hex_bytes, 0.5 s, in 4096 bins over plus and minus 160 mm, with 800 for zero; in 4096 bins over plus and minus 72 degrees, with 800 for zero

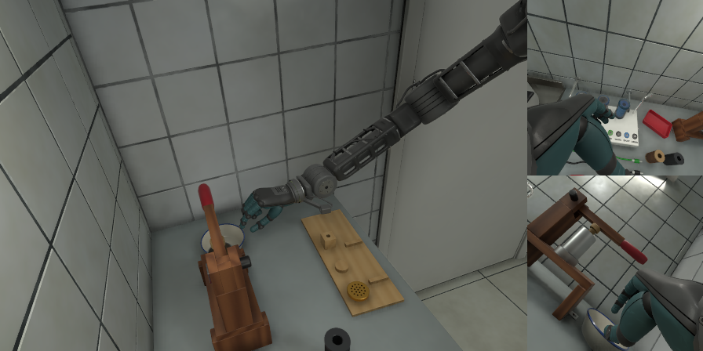R -98 577 639, -69 69 -21, -62 -71 -32, 11, tips 15 28 124, 15 65 126, 6 43 74, -10 40 66. L 191 266 12, -10 74 67, 75 -38 54, 96, tips 15 12 123, 21 -106 124, 4 -106 125, -13 -107 122. Base. Camera 648, -6 55 83, 99 10 0

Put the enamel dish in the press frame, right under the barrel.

72F77B85C7EA80D8AAE2A800800800800800800800800800800800800800800800800800800000800800800800800800800800800800800800800800800
